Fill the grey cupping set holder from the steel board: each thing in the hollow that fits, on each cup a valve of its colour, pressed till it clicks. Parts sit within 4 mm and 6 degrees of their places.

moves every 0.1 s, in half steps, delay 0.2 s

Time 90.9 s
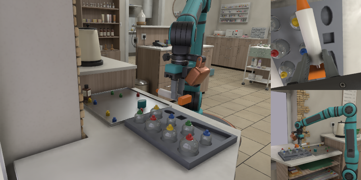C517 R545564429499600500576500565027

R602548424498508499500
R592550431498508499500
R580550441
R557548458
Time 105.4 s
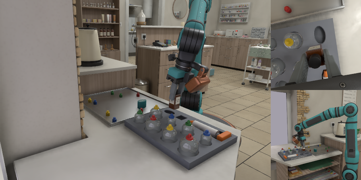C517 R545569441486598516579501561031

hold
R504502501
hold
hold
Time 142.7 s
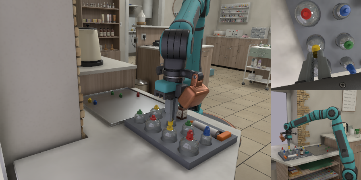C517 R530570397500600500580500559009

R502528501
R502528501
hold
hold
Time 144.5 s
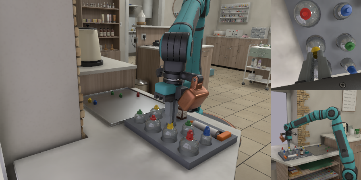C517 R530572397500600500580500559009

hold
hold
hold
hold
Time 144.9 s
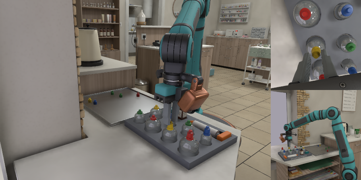C517 R530572397500600500580500559023

R500476503
R500458507
R494442535
R487444568
R480458602
R476474624500500500505
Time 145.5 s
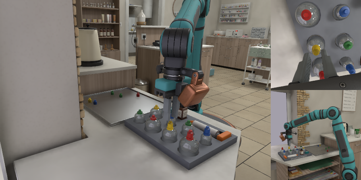C517 R529566400500600500580500559023

R475488635
R472494639
R473498641
R473498641
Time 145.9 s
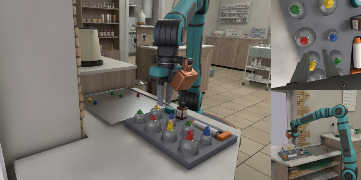C517 R526562417500600499580501559028

R473498641
R473498641
R473498641
R473500641
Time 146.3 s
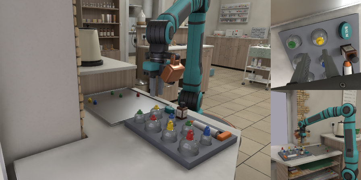C517 R520563442500600499580501559028

R473500641
R473504641
R472510639
R472518639
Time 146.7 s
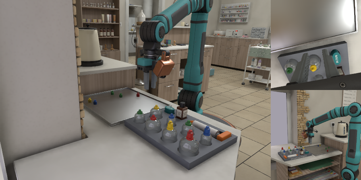C517 R516563465500600499580501559028

R472528636
R473538634
R473546631
R475552628
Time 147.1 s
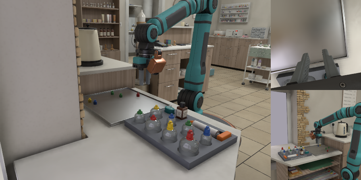C517 R512566485500600499580501559028

R478554618
R481554600
R486552569
R492546541
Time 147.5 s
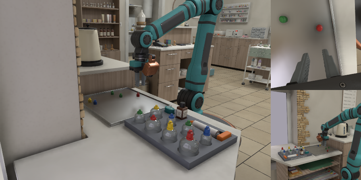C517 R507575508500600499580501559028

R496532519
hold
hold
hold
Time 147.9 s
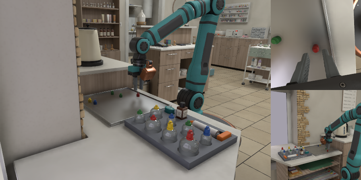C517 R505582514500600499580500559028

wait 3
R501498498
hold
hold
R503500500
hold
hold
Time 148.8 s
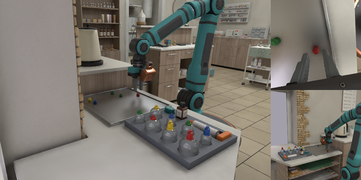C517 R505583514500600500580500559028

R502498501
R502502501
R502512501
R500520500
R500524500
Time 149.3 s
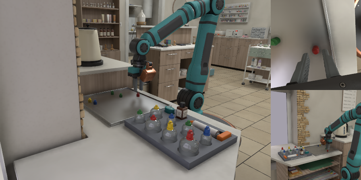C517 R506583514500600500580500559028

R500518500
hold
R502502501
hold
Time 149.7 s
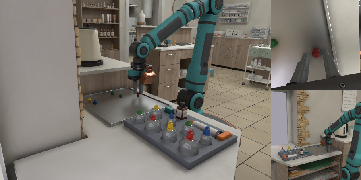C517 R505587514500600500580500559028

R502498501500500500472
hold
hold
hold
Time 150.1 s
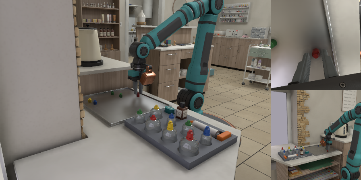C517 R505587514500600500580500559013

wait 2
R502480497
R504458488
R507438460
R509430430
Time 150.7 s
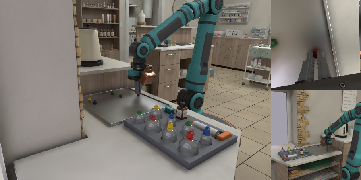C517 R505586514500600500580500559009

R512428402
R514428386
R516432377
R518436371
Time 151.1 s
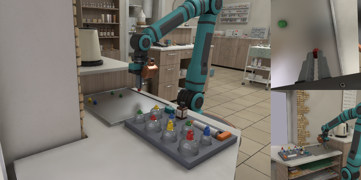C517 R507573500500600500580500559009

R518446367
R518456364
R519470363
R519482360
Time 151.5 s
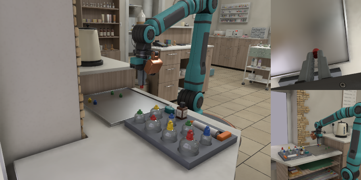C517 R510564479499600500580500559009

R520494358
R520500355
R520504355
R518508357
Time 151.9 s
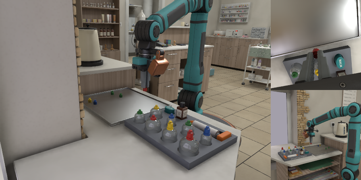C517 R513562456500600501581500559009

R518510357
R519512360
R516512370
R515514385
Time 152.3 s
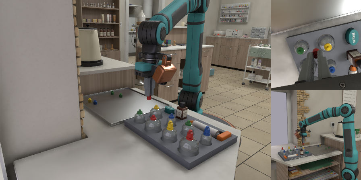C517 R515563435500600501581500559009

R511514411
R509514437
R506510465
hold
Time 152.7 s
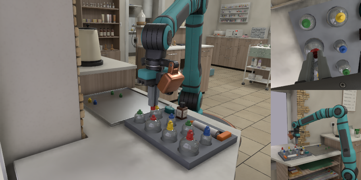C517 R517566416500600500581500559009

R501500496
hold
hold
R500502503
R500508503
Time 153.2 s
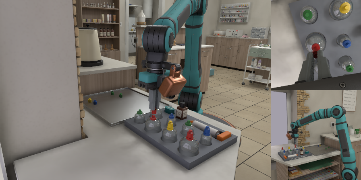C517 R518567413500600500580500559009

R500512503
R499516502
R499520502
R502526501
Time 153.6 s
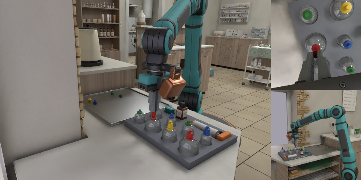C517 R518569413500600500580500559009

R502528501
R502530501
hold
R502528501
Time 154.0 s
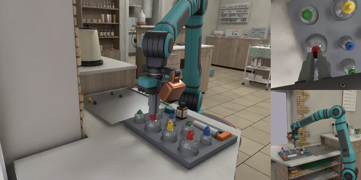C517 R518571413499600500580501559009

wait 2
R502514501
R502502501
R502494501
R502488501
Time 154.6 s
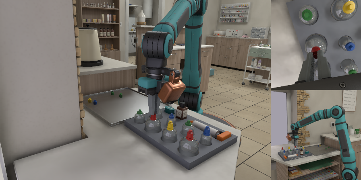C517 R518572413500600500580500559009

R502486501
R502488504
hold
hold
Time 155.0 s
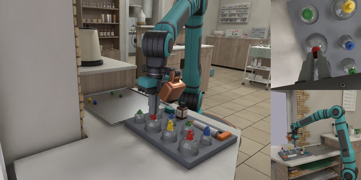C517 R518571413500600500580500559009

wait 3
R500494503
hold
hold
R500496503
hold
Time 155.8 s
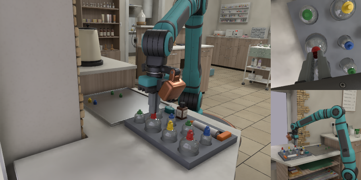C517 R518570413500600500580500559009

hold
R500502503
R500506503
R500506503
R500504503500500500514
hold
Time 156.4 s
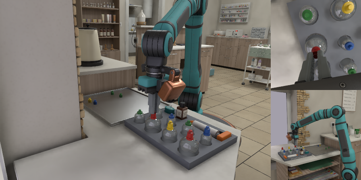C517 R518571413500600500580500559009

hold
hold
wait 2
R500476503
R498456506
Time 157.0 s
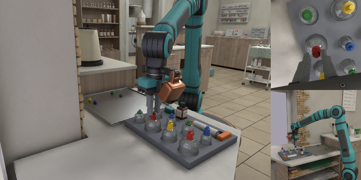C517 R517572414500600500580500559023

R478442526
R456444550
R431460576
R418474591500500500505
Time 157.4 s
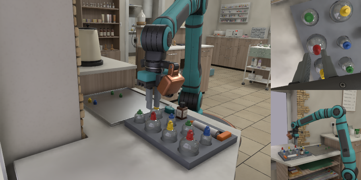C517 R515564417500600500580500559023

R411488601
R407494603
R406496604
R406498604
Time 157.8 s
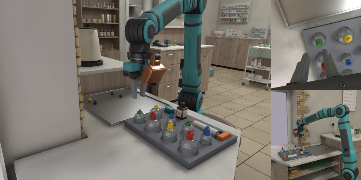C517 R500562432500600499580500559028

R406502604
R406506604
R406512604
R406520604
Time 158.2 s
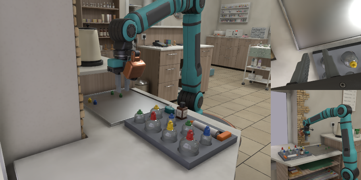C517 R487562446500600499580500559028

R407532603
R409542599
R412548599
R414554596
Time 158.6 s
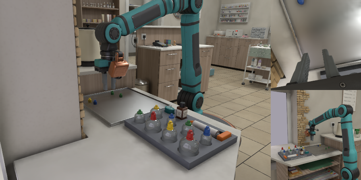C517 R471566463501600499580500559028

R421556586
R434556573
R455552551
R473548530
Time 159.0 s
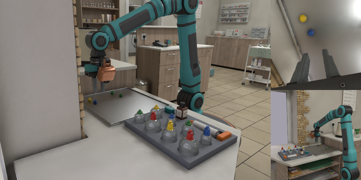C517 R456576479501600499580500559028

R489532514
hold
hold
hold
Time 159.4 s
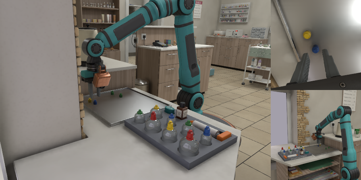C517 R453582483500600500580500559028

hold
R500498500
hold
R501500498
R501500498
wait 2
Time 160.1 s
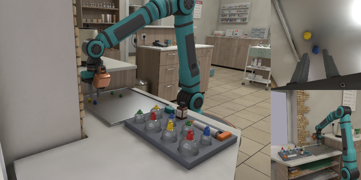C517 R453583482500600500580500559028

hold
R502508501
R500516503
R500522503
R500520503
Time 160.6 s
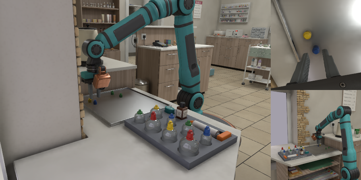C517 R453584482500600500580500559028

R502514501
hold
hold
R502498501500500500472
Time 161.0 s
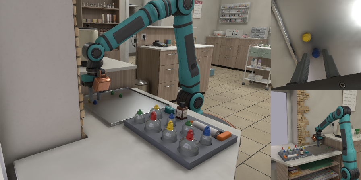C517 R453587482500600500580500559028

hold
hold
hold
hold
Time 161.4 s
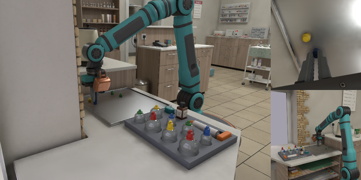C517 R453587483500600500580500559009

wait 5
R506480499
R515460493
R538440476
R562434456
R584432440
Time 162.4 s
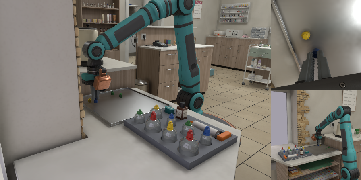C517 R454584482500600500580500559009

R597434432
R603438427
R607442425
R611452423
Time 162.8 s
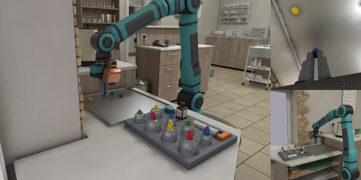C517 R467573472499600500580500559009

R613462422
R615474421
R617484419
R618494418
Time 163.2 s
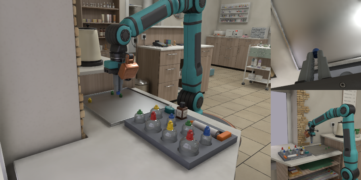C517 R485566459499600500580500559009

R618500418
R618504418
R618506418
R617510419
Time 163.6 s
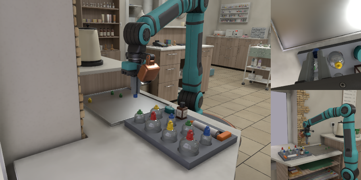C517 R506565444499600500580500559009

R614512420
R607514425
R597514432
R576514447
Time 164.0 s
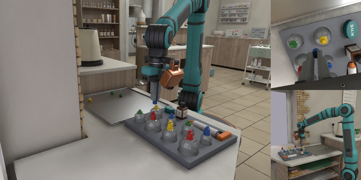C517 R525567431499600500580500559009

R555514463
R531510481
hold
R506500499
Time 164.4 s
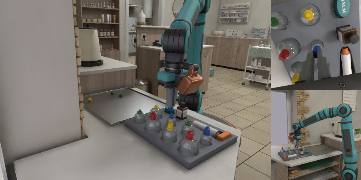C517 R535569424500600500580500559009

hold
hold
R500502500
R500508500
R500512500
